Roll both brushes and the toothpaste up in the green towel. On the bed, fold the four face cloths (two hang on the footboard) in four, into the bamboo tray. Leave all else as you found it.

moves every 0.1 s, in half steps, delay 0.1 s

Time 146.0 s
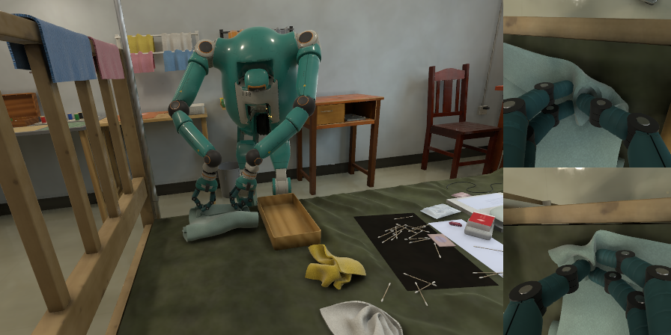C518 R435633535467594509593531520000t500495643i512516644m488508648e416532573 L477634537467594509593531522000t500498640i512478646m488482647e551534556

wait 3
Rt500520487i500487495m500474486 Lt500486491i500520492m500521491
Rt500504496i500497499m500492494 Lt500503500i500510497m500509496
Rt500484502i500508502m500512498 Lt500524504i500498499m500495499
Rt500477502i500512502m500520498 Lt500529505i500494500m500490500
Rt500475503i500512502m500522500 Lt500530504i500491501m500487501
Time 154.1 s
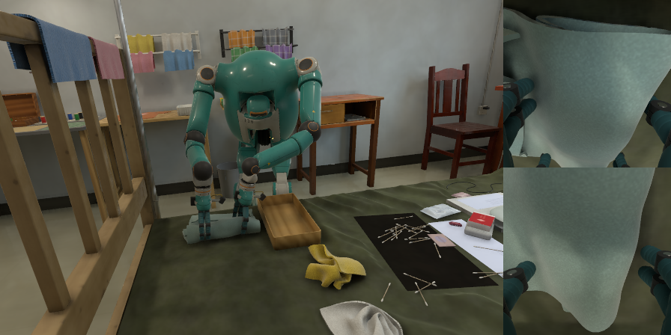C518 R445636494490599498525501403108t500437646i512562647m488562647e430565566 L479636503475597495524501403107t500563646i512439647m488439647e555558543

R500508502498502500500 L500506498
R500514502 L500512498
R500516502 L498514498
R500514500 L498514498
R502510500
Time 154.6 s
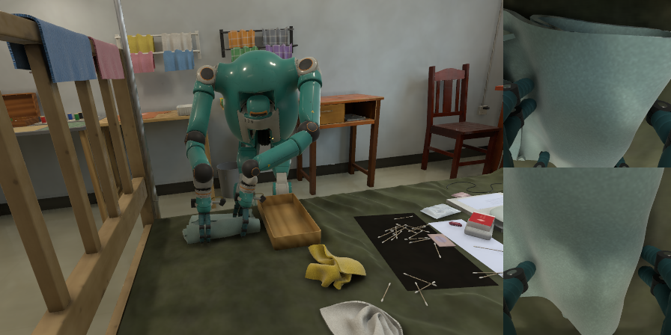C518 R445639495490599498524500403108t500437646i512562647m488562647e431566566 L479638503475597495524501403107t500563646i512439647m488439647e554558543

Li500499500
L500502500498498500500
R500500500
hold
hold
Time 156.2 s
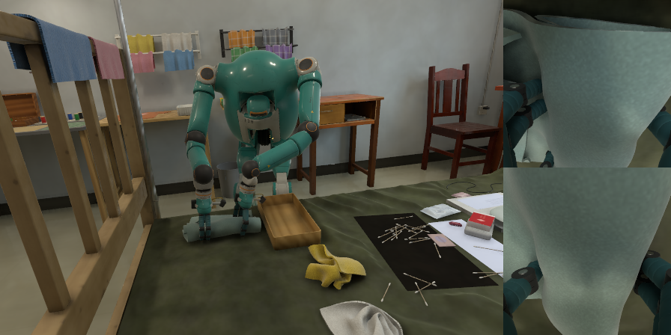C518 R445639494490599498524500403075t500447646i512540647m488538647e431566566 L479639503475597495524501403086t500554645i512450646m488452647e553558543

Rt500515500i500495499m500495499 L500502500500500500500t500491501m500508500
Rt500517500i500492499m500493499 Lt500490501i500510501m500509500
Rt500514499 Lt500489500i500510500m500509500
Rt500512499m500491499 Lt500490500
Rt500512499i500492499m500492499 Lt500490500i500511500m500510500
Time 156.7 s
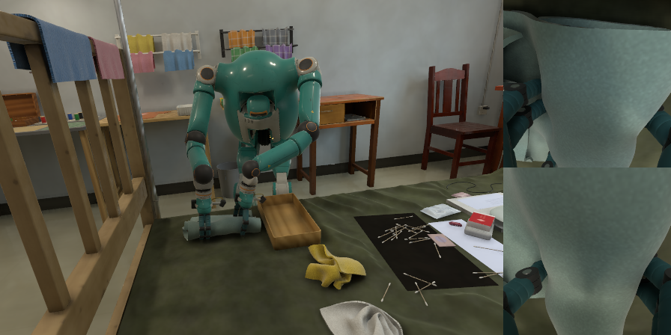C518 R445639495490599498524501403066t500453646i512537647m488536647e431566566 L479639503475597496524502403085t500552646i512450647m488452647e553558543

Rt500512499i500492499m500492499 Lt500490500
Rt500512499i500492499m500492499 Lt500491500i500511500m500510500
Rt500510499i500492499m500491499 Lt500493500i500509500m500510500
Rt500509499i500493499m500491499 Lt500495500i500509500m500508500
Rt500509499i500493499m500492499 Lt500492499i500512499m500510499
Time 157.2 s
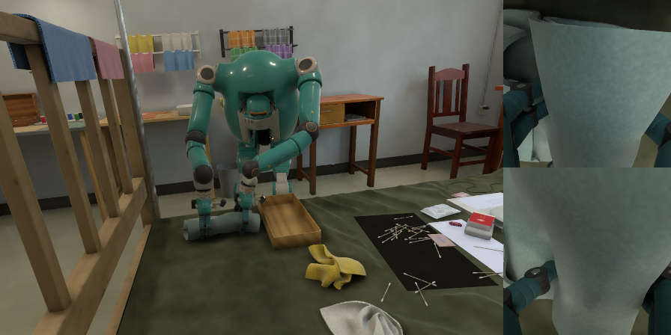C518 R445639495490599498524500403045t500465645i512527645m488527646e431566566 L479639503475597496524502403065t500541646i512457646m488460647e553558543

Rt500508499i500494500m500493499 Lt500492499i500512499m500510499
Rt500506500i500497501m500495500 Lt500492499i500512499m500511499
Rt500504500m500497500 Lt500493499i500511499m500511499
Rt500502501m500498501 Lt500493499i500511499m500510498
Lt500493499i500510499m500510498
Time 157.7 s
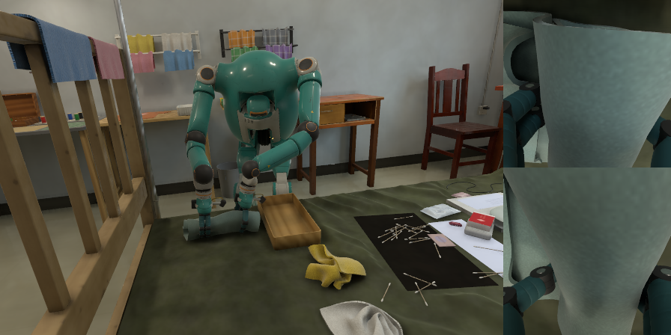C518 R445639495490599498524500403035t500469645i512522646m488522646e431566566 L479639503475597495524502403049t500533645i512467646m488468647e553558543

Rt500502500m500498500 Lt500493499i500509499m500510498
Lt500493499m500511498
Rt500502500m500498500 Lt500493499i500508499
Rt500501500i500500501
Li500507500
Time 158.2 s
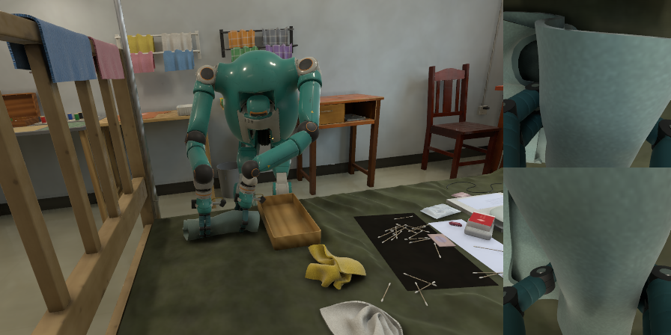C518 R445639495490599498524500403037t500468646i512522646m488523647e431566566 L479639503475597495524501403044t500531645i512471645m488469647e553558543

Lt500495500i500506500m500509499
Lt500496500i500505500m500508499
R500496500 L502496498t500497500i500504500
R500488500 L502488498t500498500i500503500m500507499
R500474498 L500474498t500499500i500502500m500506499
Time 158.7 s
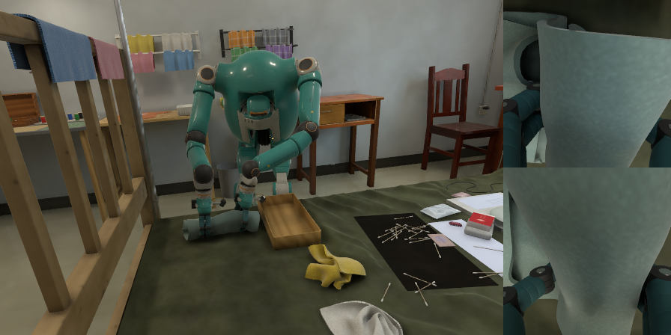C518 R445639495490599498524500403038t500468646i512522647m488523647e431566566 L479638503475597495524501403044t500532645i512472646m488469647e553558543

R499462496 L499462496
R501456494498500500500 L499456492498500500500t500499500i500501500
R501458490496500501500 L501456490496500501500m500505499
R502458484496500499500t500501500 L502456486496500501500
R505458479496500499500 L503458479496500499500i500499500
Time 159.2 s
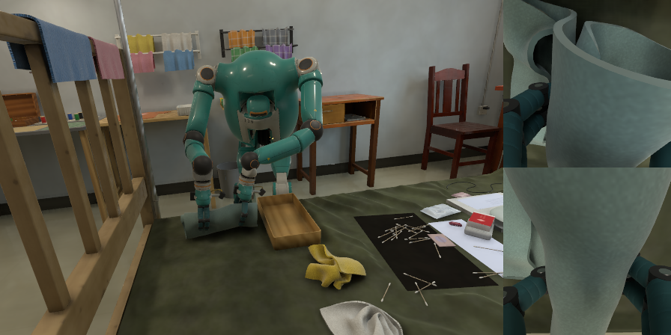C518 R445630493490599496524499403036t500469646i512522647m488521647e429565566 L479629501475597493524500403045t500534646i512473646m488470647e557556541

R505460477494500501500 L504460475496500499500t500499499
R504462475494500501500t500501500 L504462475494500501500m500504499
R504464475496500499500 L504464475494500499500
R504464473494500499500 L504466473494498499500t500497500i500501500m500505499
R504468473492500499500 L506468471494498499500t500494500i500503500m500507499
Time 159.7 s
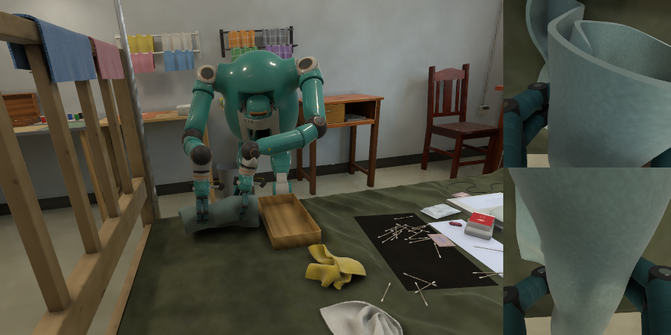C518 R446619487490599492524494403035t500470646i512522647m488521647e429562562 L480619495476596489524495403046t500535645i512473646m488470647e559552537

R506468471492500497500m500498500 L506468471492500499500t500493499i500504500m500508499
R506468469492500497500 L506468471492500497500t500495499i500502500m500507499
R506470469492500499500 L506470469492500497500m500506499
R506472469492500499500t500501500 L507472467492500499500t500497500i500499500
R507472467492500499500i500498499 L507474465492500499500t500498500
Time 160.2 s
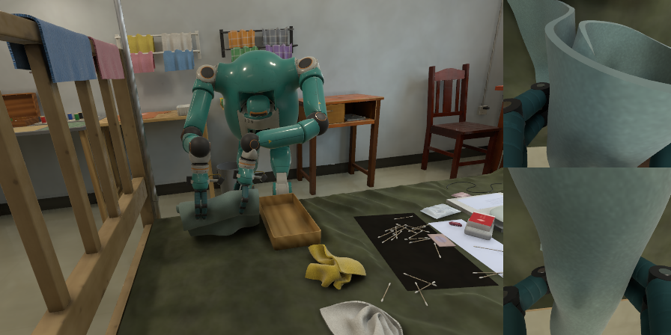C518 R448610478492598483524486404035t500470646i512523647m488521647e430558557 L482609486478596481524487404043t500533645i512475646m488470647e560547533

R507474465492500499500 L507474465492498499500i500499500m500505499
R507474465490500497500 L505472465490498499500i500499500
R507474467490500497500 L507474465490500497500t500498499
R507472467492500499500 L507474465492500497500
R507472465492500499500 L507472465492500499500
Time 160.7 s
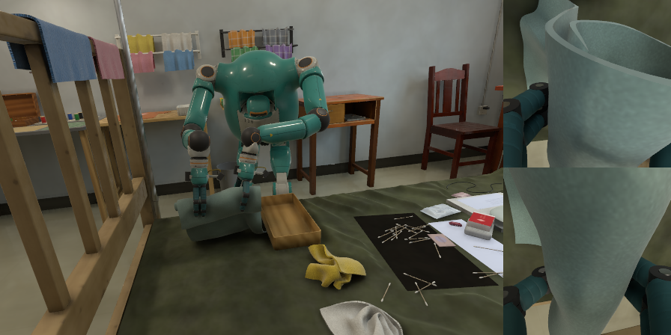C518 R450603468494597475523477405034t500470646i512522647m488520647e432554553 L484602476479594473523478405044t500533645i512474646m488470647e560543530

R507474465492500499500 L507474465492498499500t500499500
R507476467492500497500 L507474465492498499500
R507474467492500497500 L507474465490500499500
R507474465490500499500 L507476465490500497500i500499500m500504499
R507476465490500499500 L507476465492500497500
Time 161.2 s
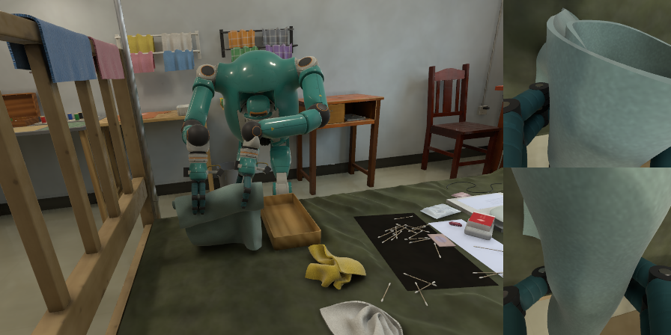C518 R451597459495595469522471407034t500470646i512522647m488520647e434550549 L486596467480592467523471407045t500534645i512474646m488470647e560539528

R507478467492500499500 L505478467492500499500
R506480469494500499500 L506478469492500499500
R504482475494500499500 L504482475t500498500
R504488483 L504488483496498501500i500501500m500505499
R503494492 L501496492
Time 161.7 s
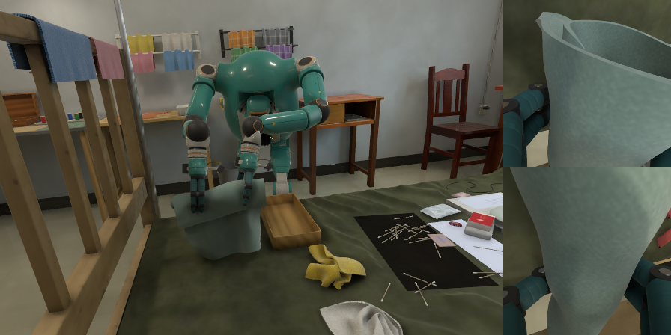C518 R453591450496592462522464409034t500470646i512522647m488520647e436544544 L488590458481590460523465409045t500534646i512473646m488470647e559535526

R502498498498500500500 L501498496
R500498500
hold
hold
hold
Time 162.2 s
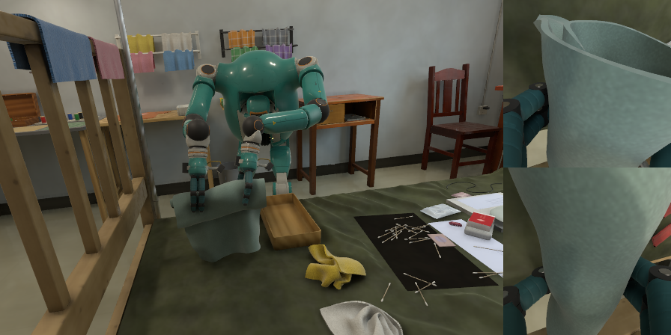C518 R453590449496592461522463410034t500470646i512522647m488520647e437544544 L488590457481589459523464410045t500534646i512474646m488470647e559535525

L500500500500500500500i500499500
hold
Lm500504499
hold
hold
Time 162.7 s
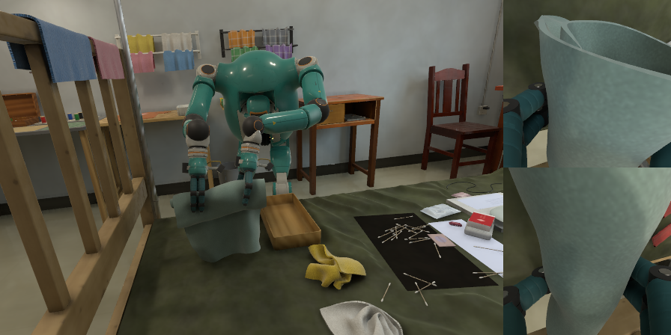C518 R453590449496592461522463410034t500470646i512522647m488520647e437544544 L488590457481590459523464410045t500534646i512473646m488470647e558535525

hold
hold
hold
hold
hold
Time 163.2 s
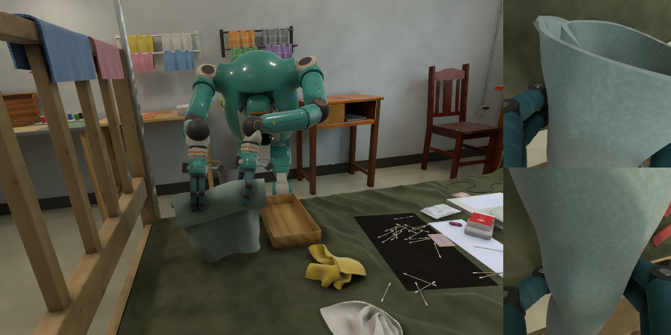C518 R453590449496592461522463410034t500470646i512522647m488520647e437544544 L488590457481590459523464410045t500534646i512473646m488470647e558535525

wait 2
R500500498
R502500486498498498500 L502500488496500499500
R506500473493498497500 L506500473494500499500
R509502464490500497500 L507502463490500497500
R509508464486500498500 L507508463486500498500
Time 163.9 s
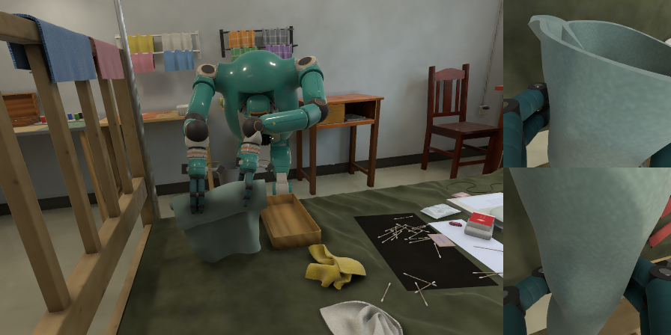C518 R454591445497591458522460411034t500470646i512522647m488520647e439541542 L489590453482588457523461411045t500534646i512473646m488470647e557534525

R505520479 L505520479
R500532500498500500500 L502532500
R496538515504500501500 L496538515504500501500
R494540525506500501500 L496538525506500501500
R493532533508500501500 L495532533508498503500
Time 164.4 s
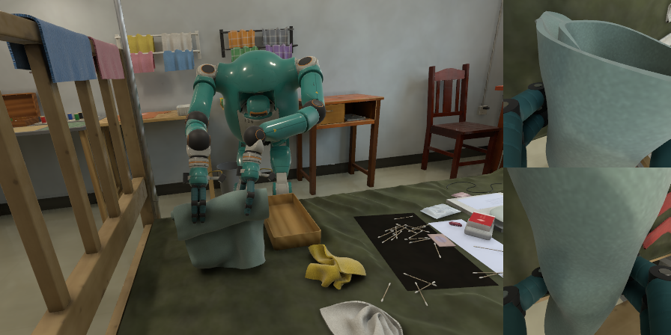C518 R455597443497589455522456413034t500470646i512522647m488520647e441541542 L489597450483587453522457412045t500534646i512473646m488470647e555536526

R492524542510500503500 L492526542510498503500
R492520544510500503500 L490522544510500503500
R492524544510500503500 L492524544510500503500
R492526540512500502500 L494526539510500503500
R491528538512500502500 L493528537510500503500
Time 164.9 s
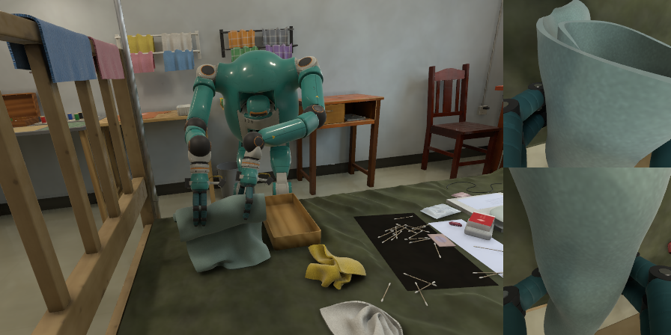C518 R452605454495593464523466409034t500470646i512522647m488520647e437550548 L487605462481590462523466409045t500534646i512473646m488470647e557542530

R493530537510500501500 L493530537510500503500
R493534537510500501500 L493532537510500501500
R493532535510500503500 L493534535510500501500
R495534533508500503500 L493534533510500503500
R494534531508500501500 L493534533508500503500
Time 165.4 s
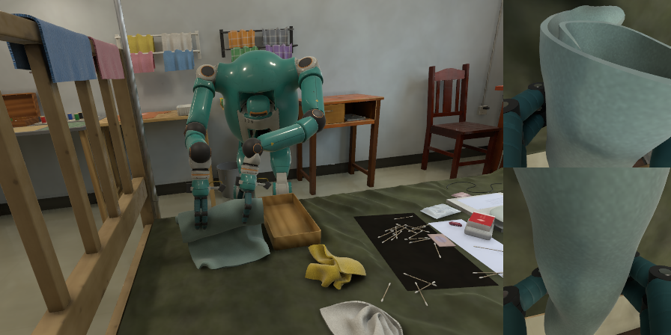C518 R450613464494596472523474406034t500470646i512522647m488520647e435554552 L485613471480593470523475406045t500534646i512473646m488470647e557546532

R495536533508500501500 L495536533508500501500
R494534531508500501500 L494536531508500501500
R494536531508500501500 L494536531508500503500
R494538531506500501500 L494538531507500503500
R494538529506500501500 L494538529506500501500
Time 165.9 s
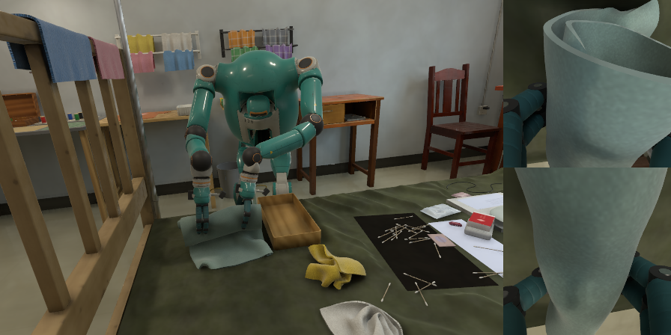C518 R449624473493598480523482404034t500470646i512522647m488520647e434559557 L483624481478595478524483404045t500534646i512473646m488470647e555551536

R494540529508500501500 L494540529506500501500
R496540527506500501500 L494538527506500501500
R497538523506500501500 L497538523506500501500
R496536517506500501500 L498536516506500501500
R499528510504500501500 L499526508
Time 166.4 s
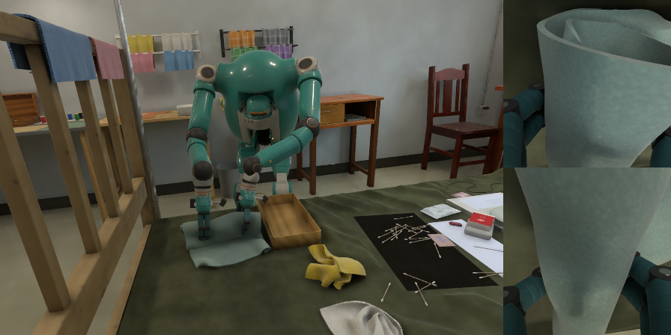C518 R447634480492599486524488404034t500470646i512522647m488520647e435561559 L482634488477596484524489403045t500534646i512473646m488470647e552555540

R499522506 L499518506502500500500
R501512504 L499510504m500504500
R501508504502500500500 L500506500
hold
hold
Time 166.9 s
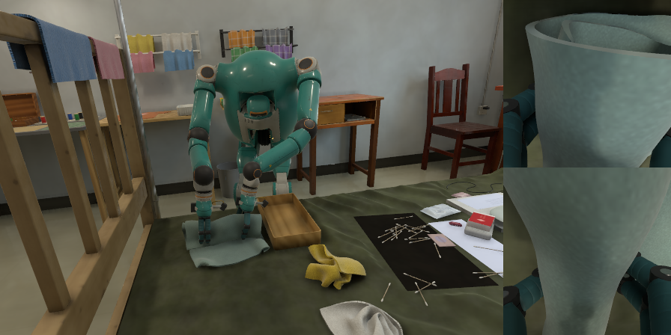C518 R447638481492599487524489403034t500470646i512522646m488520647e436561559 L481638489477596485524490403045t500534646i512473646m488471647e550555541

hold
R498502502 L500496498
R498498502 L500494500
hold
hold
R500502502
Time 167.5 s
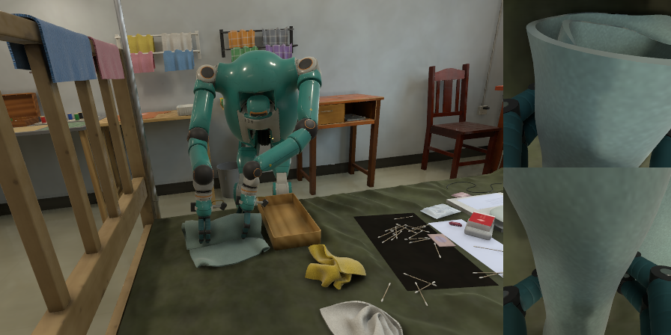C518 R447637481492599487524489403034t500470646i512522646m488520647e436561559 L481637489477596485524490403044t500534646i512473646m488472647e551555541

R500502502
Lt500499500
Rt500494501i500507502m500508501 Lt500506501i500492502m500494501
Rt500482501i500522502m500524501 Lt500518501i500478502m500479501
Rt500475500i500531500m500533500 Lt500526500i500469500m500470500
Rt500480499i500528499m500528499 Lt500522499i500475499m500474499
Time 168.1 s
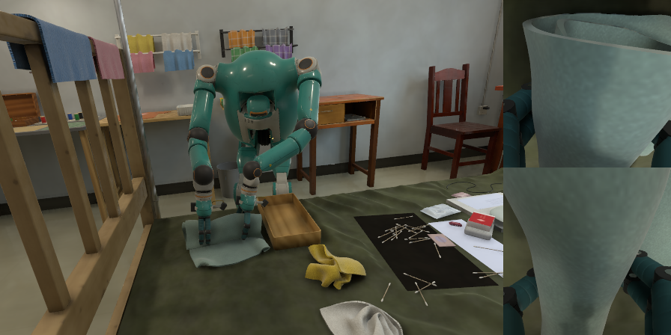C518 R447638482491599488523490403068t500455647i512540648m488539648e436561559 L481637489477596485524490403078t500549647i512454649m488455649e551555541

Rt500488498i500516498 Li500485498m500485498
Rt500495499i500506499
hold
hold
hold
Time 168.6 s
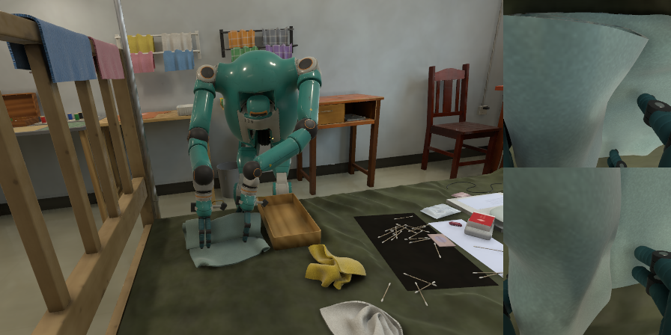C518 R447637481491599488524490403095t500443645i512556647m488555647e436561559 L481637489477596485524490403105t500561646i512440647m488440647e551555541

hold
hold
hold
R500492500 L500490498
R500480500 L500480498
R500466500 L500466500
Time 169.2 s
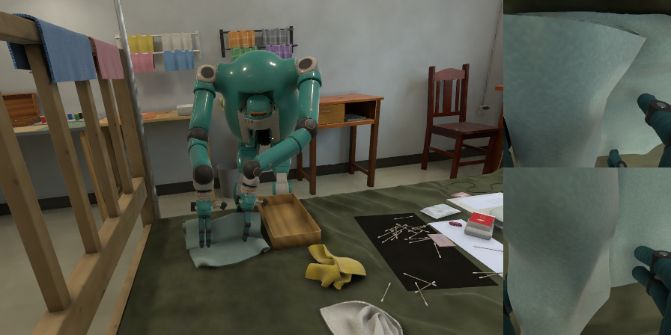C518 R447635481491599487524490403095t500443645i512556647m488555647e435561559 L481635489477596485524490403105t500562646i512439647m488440647e552555540

R500456500 L500456502
R498450500 L500452500
R498452500498500500500e480496503 L500450500
R498452502e481498505 L500450500498500500500
R501452504498502500500e484500504 L498452502
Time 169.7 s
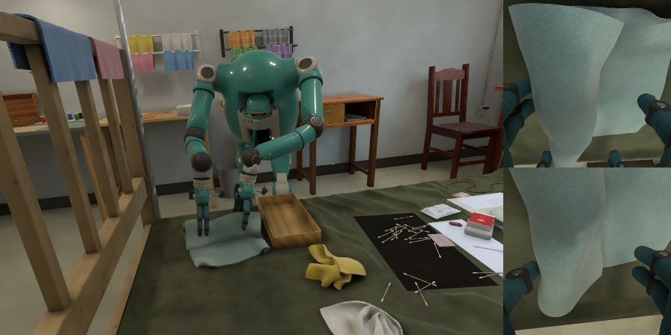C518 R447623481491599486524488404095t500443645i512556647m488555647e431561561 L481622489477596484524490403105t500562646i512439647m488440647e558552537

R501456504498502498500 L498458502498500498500
R500460502498500498500 L498460502498500498500
R498470502498500500500 L500470502498500500500
R498480500 L500480502
L500490502500500500500
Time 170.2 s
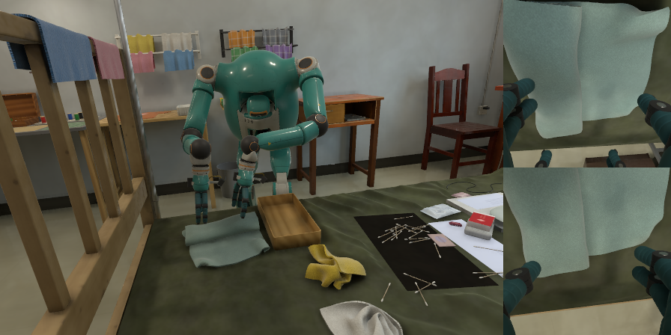C518 R447613482492598484523486404095t500443645i512556647m488555647e428561562 L481613490477596482524488404105t500562646i512439647m488440647e561551535

R500498500
hold
hold
R503502493498500498500t500506500i500496500m500497500 L501502494498498498500t500494500i500504500m500504500
R506502483495500497500t500514500i500489500m500489500 L506504487498496498500t500487500i500512500m500512500
R510504470493500495500i500489500 L511508478496494499500i500512500m500512500
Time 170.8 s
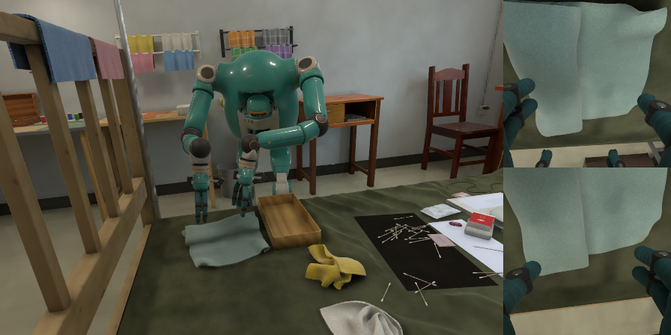C518 R448613481492598483523485404091t500446645i512554647m488554647e428561561 L482613489478596481525486404100t500559646i512441647m488442647e560550535

R513508464491500493500t500508500i500489500m500489500 L516508471493492497500i500512500m500512500
R513510462489500492500t500503500i500488500m500489500 L518508469493492497500t500496500i500512500m500512500
R512508460489502492500t500503500i500495500m500490500 L518510469495492497500t500497500i500512500m500512500
R514506460489502494500t500505500i500495500m500495500 L520510469493490495500t500495500i500510500m500505500
R514508460489500494500t500504500i500496500m500497500 L518508469493490495500t500492500i500505500m500505500
